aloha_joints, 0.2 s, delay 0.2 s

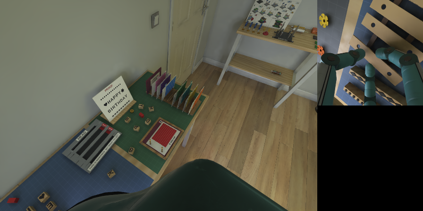R joints -48 12 89 48 -49 129, 340 443 31, 4 47 -88, -8 -88 -47, 23, tips 0 -19 153, 17 10 153, -18 10 154. Torso joints 730. Base. Head -52 52. Camera 77 -59 768, 39 -49 -78, -78 -62 0
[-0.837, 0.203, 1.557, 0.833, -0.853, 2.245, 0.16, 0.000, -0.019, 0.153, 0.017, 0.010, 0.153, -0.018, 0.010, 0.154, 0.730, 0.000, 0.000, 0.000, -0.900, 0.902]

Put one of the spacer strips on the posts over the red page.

[-0.669, 0.053, 1.885, 0.824, -1.030, 2.376, 0.05, 0.000, -0.019, 0.153, 0.012, 0.007, 0.151, -0.013, 0.007, 0.151, 0.730, 0.000, 0.000, -0.001, -0.899, 0.902]
